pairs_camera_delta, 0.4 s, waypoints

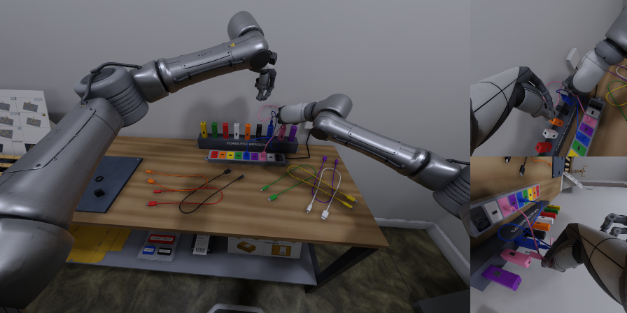R 207 -157 729, 6 -15 99, -100 -2 6, 0, tips 17 44 135, 19 55 136, 7 48 68, -11 46 60. L 105 -212 629, 0 74 68, -62 53 -58, 0, tips 19 -45 121, 20 -58 124, 7 -47 73, -11 -45 65. Base. Head 4 42. Camera 557, 0 -74 -68

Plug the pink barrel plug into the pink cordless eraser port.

R: position x=+38 y=-2 z=-37 rotation rx=+1.8 ry=-2.0 rz=+1.4 thumb thumb_x=+3 thumb_y=+21 thumb_z=-8 index index_x=+2 index_y=-19 index_z=-8 middle middle_x=+0 middle_y=+0 middle_z=+0 ring ring_x=+0 ring_y=+1 ring_z=+0 | L: position x=-25 y=+35 z=-5 rotation rx=-7.3 ry=+4.4 rz=-8.8 grip=+16 thumb thumb_x=-3 thumb_y=+17 thumb_z=+1 index index_x=-2 index_y=-15 index_z=+0 middle middle_x=+0 middle_y=+0 middle_z=+6 ring ring_x=+0 ring_y=+1 ring_z=+5 | base forward=+0 left=+0 turn_left=+0.0 | head pan=-0.1 tilt=+0.0
